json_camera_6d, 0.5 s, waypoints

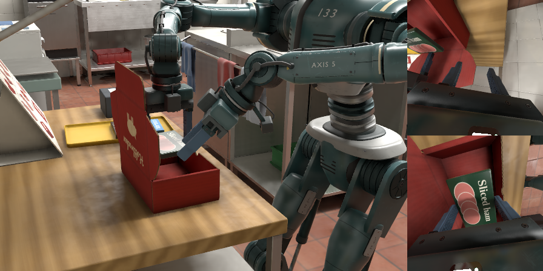R -82 7 1166, 0 94 35, 91 -14 40, 85. L -31 20 971, -68 66 33, -10 36 -93, 58. Base. Camera 523, 0 -94 -34
{"right": {"position": [-0.082, 0.007, 1.166], "rotation": [-0.422, -0.314, 0.850, 0.906, -0.144, 0.397], "gripper": 0.085}, "left": {"position": [-0.031, 0.020, 0.971], "rotation": [0.731, 0.659, 0.177, -0.099, 0.359, -0.928], "gripper": 0.058}, "base": [0.000, 0.000, 0.000]}

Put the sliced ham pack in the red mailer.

{"right": {"position": [-0.082, 0.096, 1.198], "rotation": [-0.422, -0.314, 0.850, 0.906, -0.143, 0.397], "gripper": 0.083}, "left": {"position": [-0.031, 0.020, 0.971], "rotation": [0.731, 0.659, 0.177, -0.099, 0.358, -0.928], "gripper": 0.058}, "base": [0.000, 0.000, 0.000]}
